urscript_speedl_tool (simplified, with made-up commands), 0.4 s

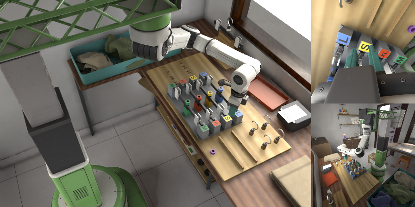R 339 1079 903, -1 100 0, -50 -1 -86, 26. Base. Camera 1223, -1 75 66, 100 2 0

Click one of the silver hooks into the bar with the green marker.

speedl(in_tool([0.214, 0.030, 0.012, -0.01, -0.01, 0.68]), a=5)
rq_move(184)
set_base([0.000, 0.000, 0.000])
